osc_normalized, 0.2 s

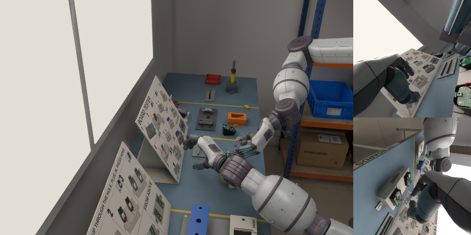R 679 -37 894, 87 -14 -48, 10 99 -10, 6, tips 24 39 133, 26 78 136, 9 54 93. L 829 30 889, 59 -40 -70, -40 61 -68, 57, tips 21 -19 153, 30 -97 155, 5 -97 154. Base. Camera 709 1096 1660, 15 -86 -49, -99 -17 0

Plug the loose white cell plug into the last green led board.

[-0.015, 0.003, -0.011, -0.044, -0.202, 0.037, 0.89, 0.000, 0.000, 0.000, 0.000, 0.000, 0.000, 0.000, 0.000, 0.000, 0.000, 0.000, 0.000, 0.000, 0.000, 0.000, 0.04, 0.000, 0.000, 0.000, 0.000, 0.000, 0.000, 0.000, 0.000, 0.000, 0.000, 0.000, 0.000]
